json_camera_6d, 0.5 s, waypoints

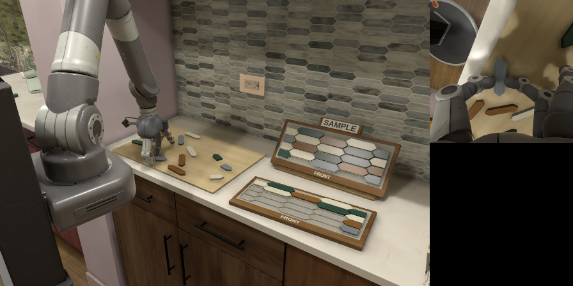R -221 53 1308, 4 88 47, 20 -47 86, 16, tips 0 -23 158, 30 117 163, 0 16 160, -30 118 163. Base. Camera 620, -3 -90 -43
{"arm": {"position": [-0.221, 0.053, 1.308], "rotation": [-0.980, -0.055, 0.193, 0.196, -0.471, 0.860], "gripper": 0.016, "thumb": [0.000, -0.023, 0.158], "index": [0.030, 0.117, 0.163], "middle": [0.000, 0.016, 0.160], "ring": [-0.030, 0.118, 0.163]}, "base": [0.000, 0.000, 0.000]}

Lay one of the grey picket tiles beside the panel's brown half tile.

{"arm": {"position": [-0.179, 0.042, 1.269], "rotation": [-0.972, -0.069, 0.223, 0.228, -0.480, 0.847], "gripper": 0.001, "thumb": [0.000, -0.022, 0.158], "index": [0.030, 0.111, 0.167], "middle": [0.000, 0.013, 0.159], "ring": [-0.030, 0.115, 0.165]}, "base": [0.000, 0.000, 0.000]}
